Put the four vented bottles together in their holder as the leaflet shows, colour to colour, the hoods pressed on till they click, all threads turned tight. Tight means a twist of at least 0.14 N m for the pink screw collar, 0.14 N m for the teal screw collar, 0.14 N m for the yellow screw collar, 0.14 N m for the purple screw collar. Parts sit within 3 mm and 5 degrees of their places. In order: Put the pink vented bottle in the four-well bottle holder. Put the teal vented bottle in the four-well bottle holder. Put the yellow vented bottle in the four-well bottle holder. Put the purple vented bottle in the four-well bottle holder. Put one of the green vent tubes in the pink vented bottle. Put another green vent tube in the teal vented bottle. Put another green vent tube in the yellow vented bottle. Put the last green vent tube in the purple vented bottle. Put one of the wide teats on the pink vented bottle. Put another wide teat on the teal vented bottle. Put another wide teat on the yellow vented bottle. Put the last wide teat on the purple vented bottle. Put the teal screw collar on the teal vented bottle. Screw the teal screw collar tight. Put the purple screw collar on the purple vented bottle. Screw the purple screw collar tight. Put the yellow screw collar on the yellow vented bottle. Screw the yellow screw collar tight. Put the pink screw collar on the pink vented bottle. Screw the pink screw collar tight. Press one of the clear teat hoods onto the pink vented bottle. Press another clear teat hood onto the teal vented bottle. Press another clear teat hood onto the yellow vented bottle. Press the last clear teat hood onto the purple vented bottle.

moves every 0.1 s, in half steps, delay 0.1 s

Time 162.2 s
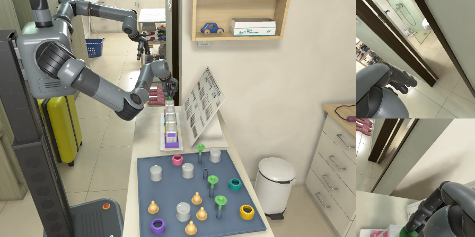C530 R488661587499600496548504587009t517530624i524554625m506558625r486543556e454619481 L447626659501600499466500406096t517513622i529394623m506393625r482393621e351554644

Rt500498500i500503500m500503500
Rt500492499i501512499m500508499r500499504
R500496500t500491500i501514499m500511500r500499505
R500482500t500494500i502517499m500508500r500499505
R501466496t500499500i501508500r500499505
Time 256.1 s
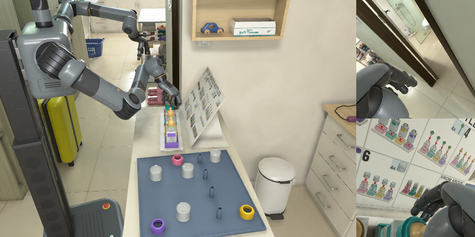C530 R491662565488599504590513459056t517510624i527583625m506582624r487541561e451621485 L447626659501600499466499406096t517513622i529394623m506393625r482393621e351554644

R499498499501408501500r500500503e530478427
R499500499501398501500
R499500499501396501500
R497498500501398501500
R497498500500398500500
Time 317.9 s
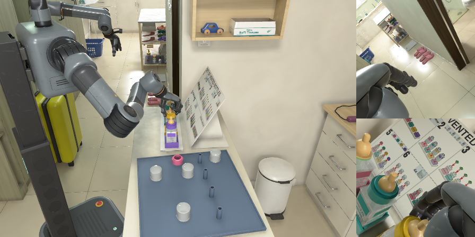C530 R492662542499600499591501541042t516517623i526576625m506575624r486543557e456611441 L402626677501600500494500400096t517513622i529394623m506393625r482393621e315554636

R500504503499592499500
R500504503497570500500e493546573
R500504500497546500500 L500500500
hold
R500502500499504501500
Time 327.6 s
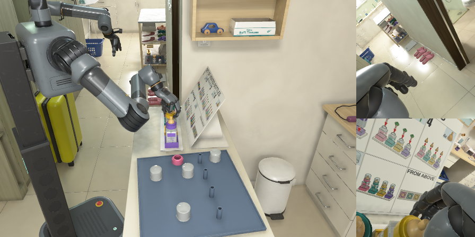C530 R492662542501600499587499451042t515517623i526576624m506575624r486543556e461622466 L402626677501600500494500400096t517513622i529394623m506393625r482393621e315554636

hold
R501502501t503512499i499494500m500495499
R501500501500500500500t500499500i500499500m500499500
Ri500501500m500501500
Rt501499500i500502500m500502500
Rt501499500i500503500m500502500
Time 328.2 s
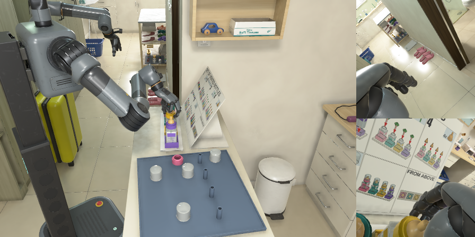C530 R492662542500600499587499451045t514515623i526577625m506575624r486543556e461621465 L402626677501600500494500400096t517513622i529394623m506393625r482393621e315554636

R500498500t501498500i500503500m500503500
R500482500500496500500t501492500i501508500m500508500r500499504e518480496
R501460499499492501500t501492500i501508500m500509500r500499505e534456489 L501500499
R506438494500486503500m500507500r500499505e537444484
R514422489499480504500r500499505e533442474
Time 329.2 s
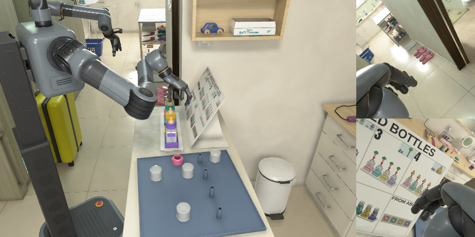C530 R504642534496600497596503473065t516506623i527587625m506587624r487540566e469601451 L402626677501600499494499400096t517513622i529394623m506393625r482393621e315554636

R541546419500476503500e463442422
R521554418501476504500 L499500501
R504556418501478504500
R490560418503478503500
R477562419503476503500
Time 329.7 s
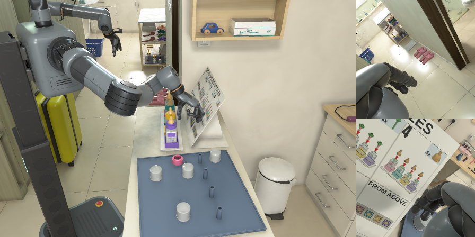C530 R513654511492600496600508495065t517506623i527587625m506587624r487540566e459585431 L402626677501600499494500400096t517513622i529394623m506393625r482393621e315554636

R465562423501476504500
R457562430501478504500e476432481
R459560443501480504500
R465558456501482504500
R477550470501486504500
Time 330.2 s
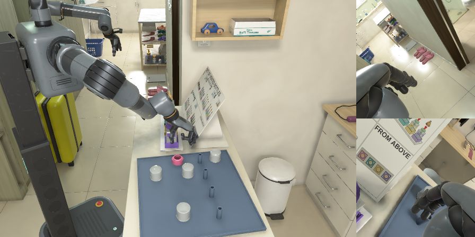C530 R504670491489599495598511517065t517506623i527587625m506587624r487540566e451568423 L402626677501600500494500400096t517513622i529394623m506393625r482393621e315554636

R488538484503490503500
R496520496
R500506500500500500500
hold
hold
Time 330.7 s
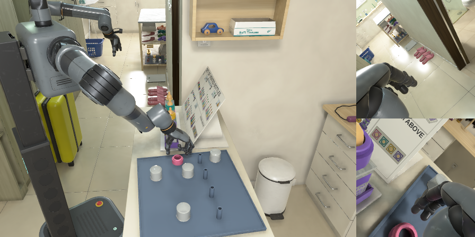C530 R501679487488599496596513525065t517506623i527587625m506587624r487540566e449572421 L402626677501600500494500400096t517513622i529394623m506393625r482393621e315554636

hold
hold
R500498497
hold
hold
hold
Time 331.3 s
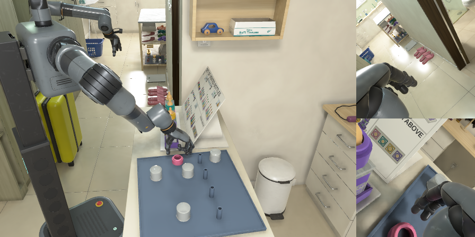C530 R501679487488599496596513525065t517506623i527587625m506587624r487540566e449571421 L402626677501600500494500400096t517513622i529394623m506393625r482393621e315554636

R500518500t500506500i500495500m500495500
R500536500
R500540500t500506500i500495500m500495500
R500534500t500505500i500495500m500495500
R499520499t500504500i500495500m500495500
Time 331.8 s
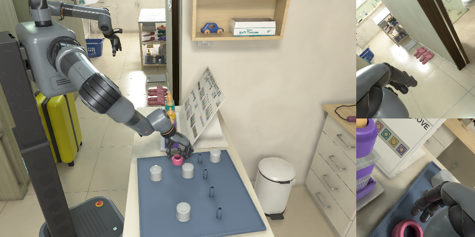C530 R501685487487599496596513525055t517511623i527582625m506582624r487540566e448579420 L402626677501600500494500400096t517513622i529394623m506393625r482393621e315554636

Rt500504500i500495500m500495500
Rt500504500i500495500m500495500
Rt500499500i500495500m500500501
Rt500503500i500499500m500499500
Rt500511499i500497499m500496499r500500498
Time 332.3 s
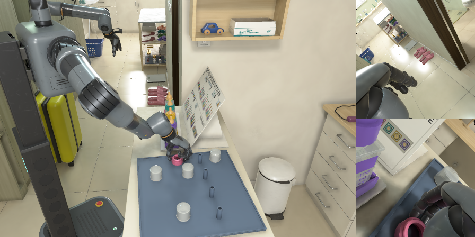C530 R501687486488599495596513525046t517514623i526576625m506577625r487540566e447582420 L402626677501600499494500400096t517513622i529394623m506393625r482393621e315554636

Rt501519498i500494499m500492498r500500497
Rt501519497i499491499m500492498r500500497
Rt501519497i499490499m500490498r500500497
Ri499489498m500489497r500500497
Rt502518497r500500497
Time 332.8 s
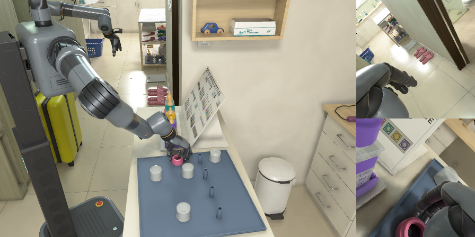C530 R501687487487599495596513524042t517517624i526575625m506577625r487540563e447582420 L402626677501600500494500400096t517513622i529394623m506393625r482393621e315554636

Ri499490498r500500497
R500498500500498500500
R501482501500490500500r500501498
R506462509501482499500
R514446529503470497500
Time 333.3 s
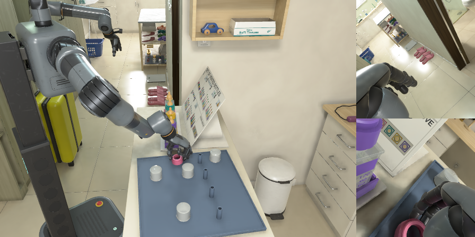C530 R501685487488599495595513528040t517518624i526573624m506575624r487541559e448579420 L402626677501600500494500400096t517513622i529394623m506393625r482393621e315554636

R522438548503460497500t502518496m500492498r500501499
R528436570503452497500
R532442583503450497500
R531452590503450497500 L500500500
R528458592503450497500
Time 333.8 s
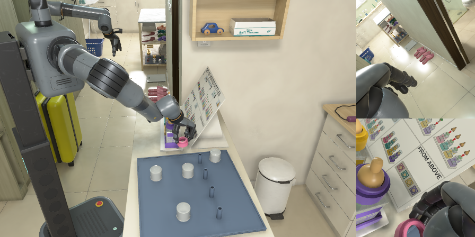C530 R508670502492599494578510562039t517518623i526573624m506575624r487542557e455569425 L402626677501600500494500400096t517513622i529394623m506393625r482393621e315554636

R522460595501448499500
R515460599501448499500
R507460602500448497500
R500460603500448497500
R491462600500448497500
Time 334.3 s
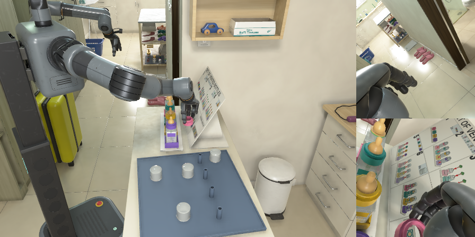C530 R513659529497600493540508591039t517518623i526573624m506575624r487542557e466577436 L402626677501600500494500400096t517513622i529394623m506393625r482393621e315554636

R484462599500448497500
R477462597499448499500
R473462596499450499500
R464462596499450499500
R456464593496448499500
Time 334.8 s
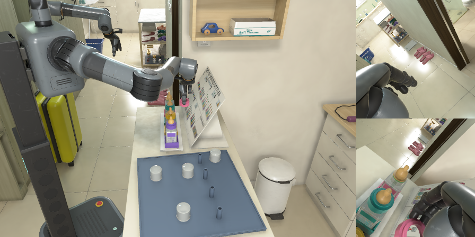C530 R508648556502600491491509599039t517518623i526573624m506575624r487542557e477586456 L402626677501600500495500400096t517513622i529394623m506393625r482393621e315554636

R450472590496450499500
R446478588496450499500
R445492578496454499500
R449506566497460500500
R465518542497470500500
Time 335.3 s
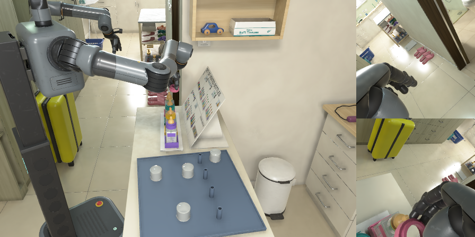C530 R494642581507599489446513583039t517518623i526573624m506575624r487542557e482590482 L402626677501600500495500400096t517513622i529394623m506393625r482393621e315554636

R483524519497480500500
R494518506500490500500
hold
hold
L500500500
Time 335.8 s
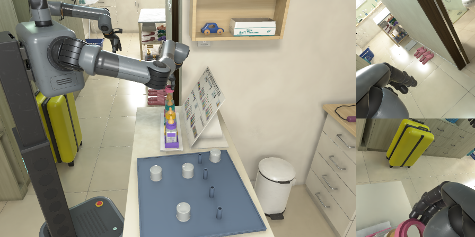C530 R489646587509599489433514573039t517518623i526573624m506575624r487542557e481592491 L402626677501600500494500400096t517513622i529394623m506393625r482393621e315554636

L499500501
Rt500518497i500492499r500501499
R497504500497500497500
R494510500493500496500
R494520500492500494500
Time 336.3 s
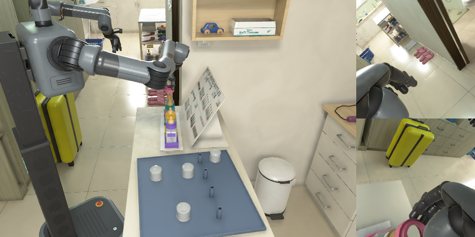C530 R489647587509599488433515573039t516518623i526573625m506575624r486543556e481592491 L402626677501600499494500400096t517513622i529394623m506393625r482393621e315554636

R497532500
R500536500
R501534499
R500526500
R500518500t503517496e500502500
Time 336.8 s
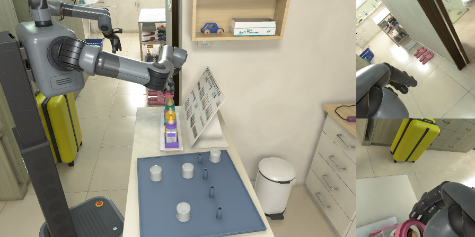C530 R488655587512598485433519572039t516518623i526573625m506575624r486543556e479594493 L402626677501600499494500400096t517513622i529394623m506393625r482393621e315554636

R500516500
R500514500
R500512500
R500512500
R499510499
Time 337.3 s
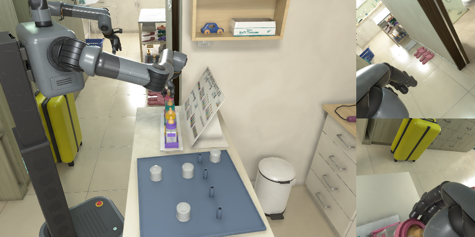C530 R488659587512598485434519572039t517518623i526574625m506575624r486543556e479596494 L402626677501600499494500400096t517513622i529394623m506393625r482393621e315554636

R499508499
R500508500
hold
R500508500
hold
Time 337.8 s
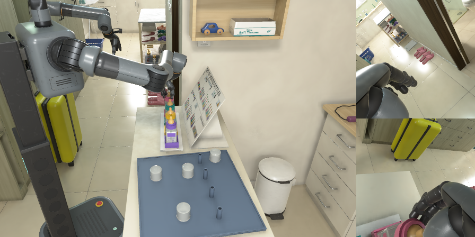C530 R488660587513598485434520572039t517518623i526573625m506575624r486543556e479596494 L402625677501600500494500400096t517513622i529394623m506393625r482393621e315554636

hold
R500508503501524501500
R501508504501552501500
R503508503501574501500
R504508504501590501500
R504508504500594500500
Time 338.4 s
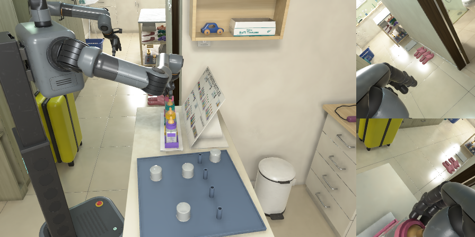C530 R488660587505598480470520593039t517518623i526573625m506574624r486543556e479597489 L402625677501600500494500400096t517513622i529394623m506393625r482393621e315554636

R503510503501596499500
R504508501503600500500
R504508501503604500500
R506510500501606499500e481534515
R506510500501606499500e481532527
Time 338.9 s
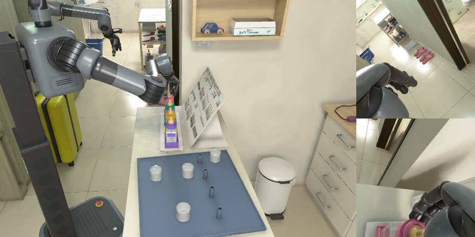C530 R489660588488598484558520579039t516518623i526573625m506575624r486543556e476604485 L402625677501600500494500400096t517513622i529394623m506393625r482393621e315554636

R504508499501606499500e478534538
R503508497500606500500e474534548
R503510497499604499500e471532556
R503508497499602499500e469528560
R500508497499582499500
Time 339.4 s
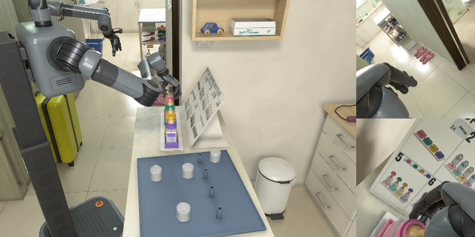C530 R490661588481598501598519494039t516518623i526573625m506575624r486543556e470612496 L402626677501600500494500400096t517513622i529394623m506393625r482393621e315554636

R500508497499560499500
R499508499499532499500
R497508500499510499500
hold
hold
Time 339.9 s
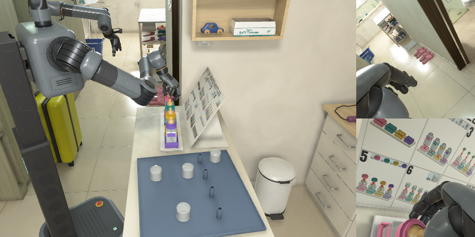C530 R490661587483598507589519459039t516518623i526573625m506575624r486543556e465615504 L402625677501600500494500400096t517513622i529394623m506393625r482393621e315554636

R500504500t502513499i500494499m500494499
R500500500500500500500t501504500i500498500m500498500
Rt500499500i500501500m500501500
Ri500501500
Rt500498500i500502500m500502500
Rt500498500i500502500m500502500
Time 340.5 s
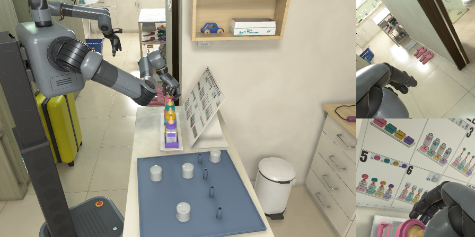C530 R490660587483598508589519459043t516516623i526575625m506577625r486543556e465616504 L402626677501600500494500400096t517513622i529394623m506393625r482393621e315554636

Rt500494500i501507500m500506500r500499502 L501500499
R500500500500496500500t501493501i501507500m500507500r500499505
R496500499500478500500t501496501m500505500r500499505
R493500498499454499500m500501500r500499505 L500500500
R494498500499430496500t500501500r500499505e526482455
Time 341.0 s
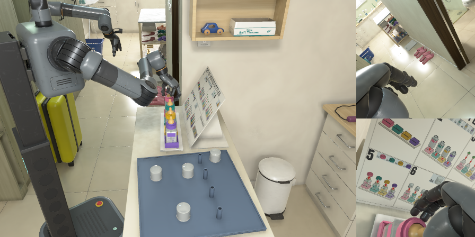C530 R489661587482598505594519470057t517510624i527583625m506584625r487542561e466615503 L402626677501600499495499400096t517513622i529394623m506393625r482393621e315554636

R497498500500412494500m500499500r500499504
R497500500500404497500r500499503
R497500500500404497500e524470441
R497498500503404497500
R499498499503402500500
